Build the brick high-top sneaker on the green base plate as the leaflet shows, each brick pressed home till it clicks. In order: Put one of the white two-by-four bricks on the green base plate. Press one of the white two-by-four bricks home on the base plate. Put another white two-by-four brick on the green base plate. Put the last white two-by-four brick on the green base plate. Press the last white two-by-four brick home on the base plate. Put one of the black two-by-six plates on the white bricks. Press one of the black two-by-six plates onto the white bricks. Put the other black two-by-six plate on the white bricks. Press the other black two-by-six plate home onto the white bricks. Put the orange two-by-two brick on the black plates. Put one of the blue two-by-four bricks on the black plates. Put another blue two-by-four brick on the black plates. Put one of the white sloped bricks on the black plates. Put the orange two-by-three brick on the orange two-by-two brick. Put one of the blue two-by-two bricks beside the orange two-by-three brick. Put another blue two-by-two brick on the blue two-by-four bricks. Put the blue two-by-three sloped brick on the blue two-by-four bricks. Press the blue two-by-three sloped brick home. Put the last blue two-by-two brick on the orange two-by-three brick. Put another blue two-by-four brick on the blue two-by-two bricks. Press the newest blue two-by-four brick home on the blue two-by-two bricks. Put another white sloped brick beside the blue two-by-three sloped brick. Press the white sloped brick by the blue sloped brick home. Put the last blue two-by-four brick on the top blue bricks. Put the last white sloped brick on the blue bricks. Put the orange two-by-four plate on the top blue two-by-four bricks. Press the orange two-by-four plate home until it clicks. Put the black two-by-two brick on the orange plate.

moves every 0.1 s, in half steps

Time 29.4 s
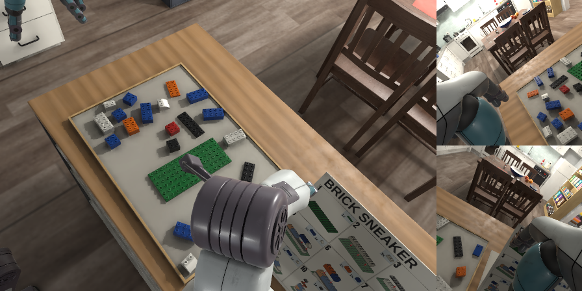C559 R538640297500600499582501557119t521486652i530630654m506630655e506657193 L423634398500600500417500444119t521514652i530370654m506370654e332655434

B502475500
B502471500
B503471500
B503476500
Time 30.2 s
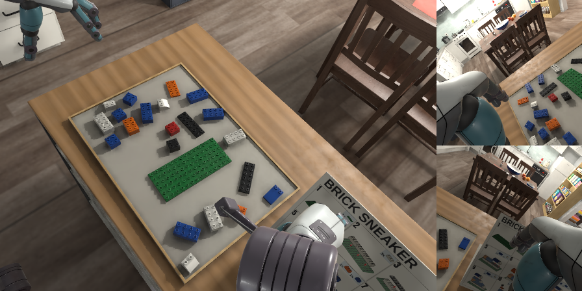C559 R548640285499600500582501557119t521486652i530630654m506630655e516657180 L433633386500600501417500444119t521514652i530370654m506370654e342655421

hold
hold
hold
hold
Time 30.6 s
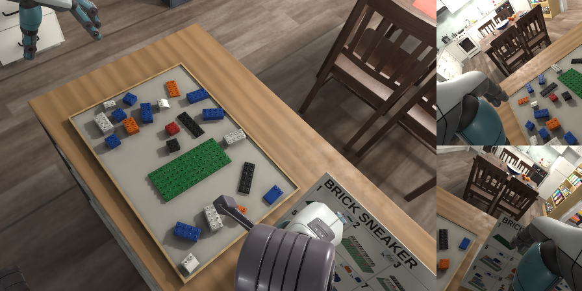C559 R548640285499600500582501557119t521486652i530630654m506630655e516657180 L433634386500600500417500444119t521514652i530370654m506370654e342655421

hold
hold
hold
hold
hold
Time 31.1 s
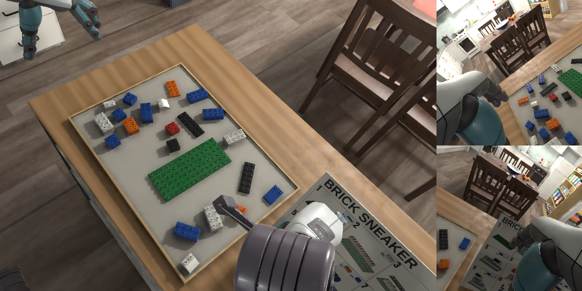C559 R548640285499600500582501557119t521486652i530630654m506630655e516657180 L433633386500600500417500444119t521514652i530370654m506370654e342655421

Li498500500m500515500
Li495500500m500548488
Li493500499m502569459
Li494500499m503556442
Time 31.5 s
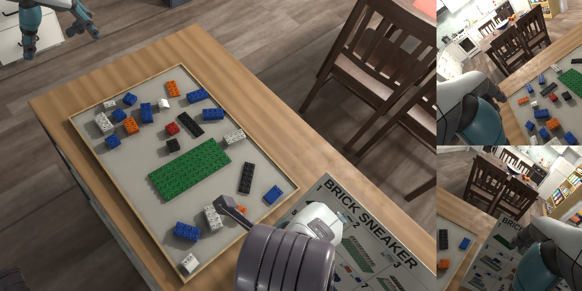C559 R548640285499600500582501557119t521486652i530630654m506630655e516657180 L433633386500600500417500444092t521514652i524371653m506432629e342655421

Lm503527453
hold
Lm500501493
hold
Lt500499500i499505501
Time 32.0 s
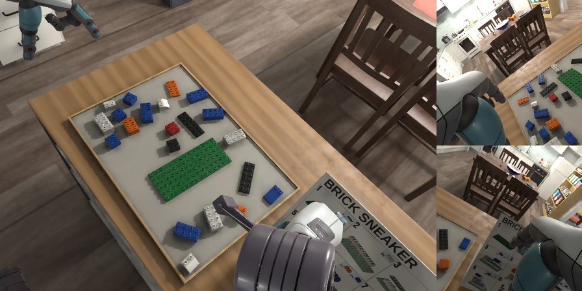C559 R548640285499600500582501557119t521486652i530630654m506630655e516657180 L433633386500600500417500444085t521514652i522371653m509445593e342655421

R502496489e496490485 L510504500501504498500t500496501i500511502e490496500
R503488475e490474464 L526512498502512494500t500493501i500514502e479490498
R506476448e485472448 L553522497502524494500t500491501i500513501e478488500
R509466424e480480440 L580534497501534496500t500490500i500511500e503500499
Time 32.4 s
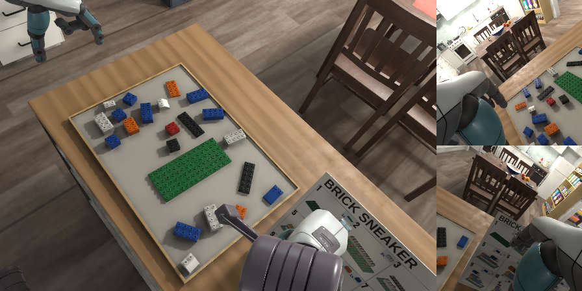C559 R549638279499600499582501557119t521486652i530630654m506630655e514653174 L439636386502600501412503452071t522507653i522385655m508446593e340653421

R514458405 L602546497499544497500t500489500i500511500e534524499
R518456396 L614556496499548497500t500489500i500511500e558540496
R517454398 L618560498499550497500t500489500i500511500e568546493
R512456404 L616560497499550497500t500489500i500511500
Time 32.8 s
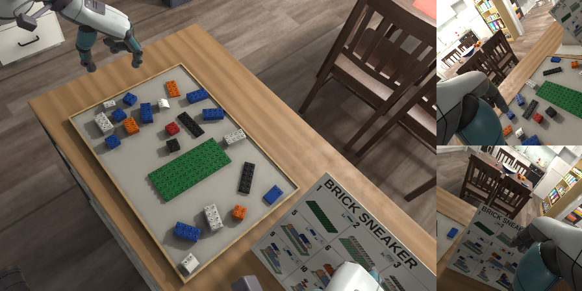C559 R552629258499600500582501557119t521486652i530630654m506630655e508650160 L462647385502600500401502484050t522493653i522399655m508446593e351659421

R509464424 L613562497499550497500t499489500i500511500
R506478448 L614566496501550498500t500489500i500505500
R505490475 L614570496499548497500t500489500i500505500
R503498492 L613570497499548497500t500490500
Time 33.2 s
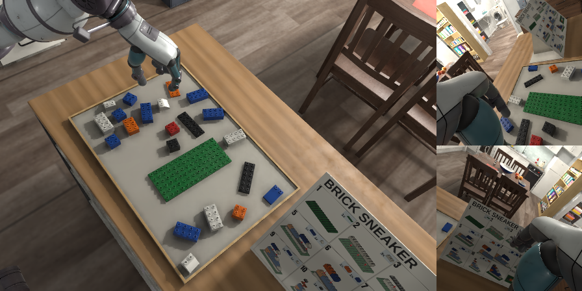C559 R553623246499600500582501557119t521486652i530630654m506630655e505648154 L486660384503600499402503520033t521480653i522408655m508446593e369668417

L610572498499548497500t500498500i501507499m500500499
L610572495501546498500t500502500i500501500m500500501
L608572494501546498500t500499500m500500501e596516459
R501500498 L608574494501546498500t500496500i500502500m500500501
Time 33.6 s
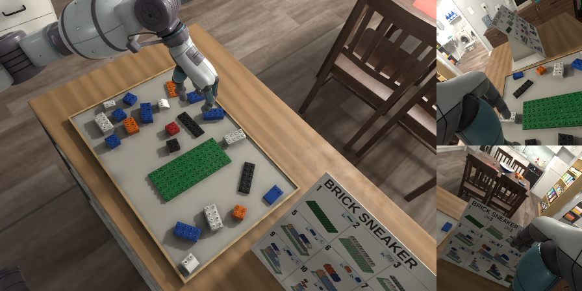C559 R553623246499600500582501557119t521486652i530630654m506630655e505648154 L509675383502600498415503553028t521477653i522411655m509446593e390674409

L606576497501544498500t501487498i502512498m500500497
L604578496501544498500t500499500i500499500m500500499
L598574494501542498500t500501500m500500501
L591568494501538498500m500500502
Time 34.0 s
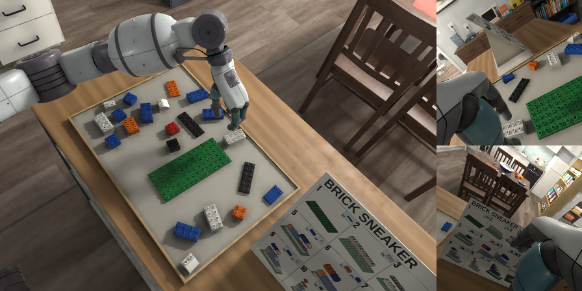C559 R554623246499600500582501557119t521486652i530630654m506630655e505648154 L531691382502600496436504577022t522472653i523413654m509446592e413674395

L571554495501530498500
L548538497503520499500
L524518500504510498500
L507504500
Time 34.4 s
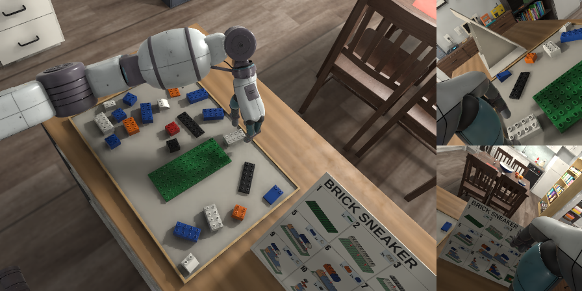C559 R554623246499600500582501557119t521486652i530630654m506630655e505648154 L543700382501600496450504586024t521473653i522411655m509446593e428669383

hold
L500500500500500500500
hold
hold
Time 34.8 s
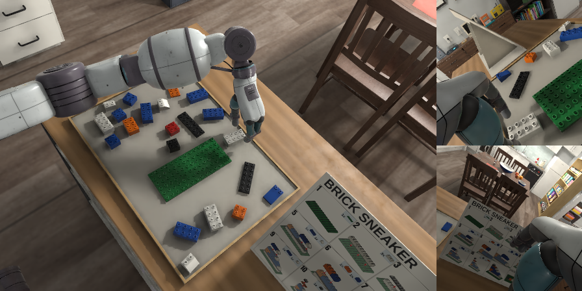C559 R554623246499600500582501557119t521486652i530630654m506630655e505648154 L543700382502600497450504587024t521473653i522411655m509446593e428669383

L500496490
L499494484
L499496487
hold
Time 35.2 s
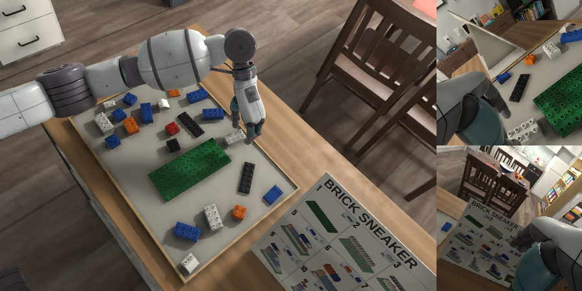C559 R554623246499600500582501557119t521486652i530630654m506630655e505648154 L543699380502600497450504587025t521473653i522411655m509446593e427670383

hold
hold
L488504499500502500500
L478508500500504500500
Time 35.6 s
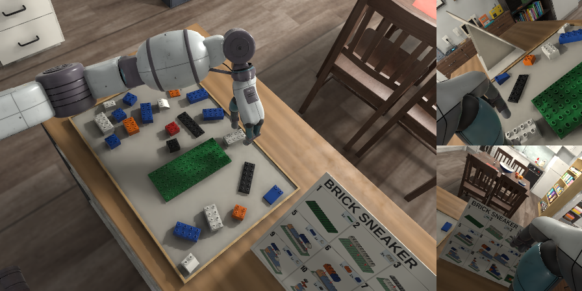C559 R554623246499600500582501557119t521486652i530630654m506630655e505648154 L541700379502600497451503587025t521473653i522411655m509446593e426671384

L483516500
L494520501t500499500i500501500
L500526500t500495500i500504500
L500524500
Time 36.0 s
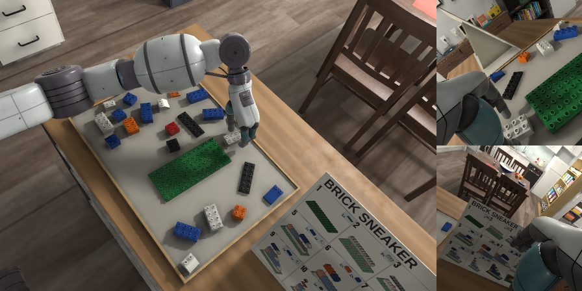C559 R554623246499600500582501557119t521486652i530630654m506630655e505648154 L540704379502600497452504587021t522471653i522413655m509446593e424674385

L500516500i500505500e498500503
Lt500497500i501505500
Lt500497500
Li501505500
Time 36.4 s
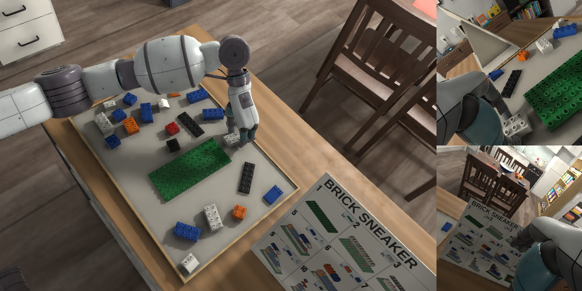C559 R553623246499600500582501557119t521486652i530630654m506630655e505648154 L540705379502600497452504587015t522467653i523417655m509446593e424674385

Lt500501500i499500500
Lt501492498i501509498m500500498
L500498500t501482495i502518494m500501496
L500486500t502475493i504524492
L495474497m500500496
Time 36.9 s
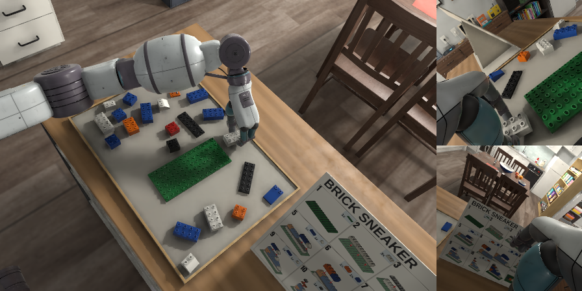C559 R554623246499600500582501557119t521486652i530630654m506630655e505648154 L540704379502600497451504587012t521466653i523420654m509447590e424674386

L471472475503494499500t503475493m500500496
L442478453502486501500t503476493m500500496
L421488439500482500500m500500496
L412502430498480499500e403558553
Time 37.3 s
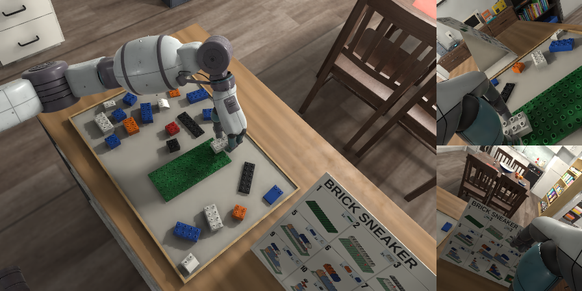C559 R554623246499600500582501557119t521486652i530630654m506630655e505648154 L527700369502600499443502582012t521466653i523420654m509446584e412681394

L427510443497484501500m500500496
L463508470
Lm500500496
L502502501497500501500
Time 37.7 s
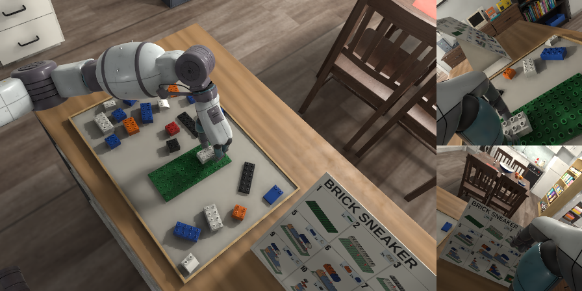C559 R554623246499600500582501557119t521486652i530630654m506630655e505648154 L520701363502600498439503579012t521466653i523420654m509446580e402687399

L501500503497500501500m500499498
L499504502497498501500
L500514500500496500500
L501518498500496500500
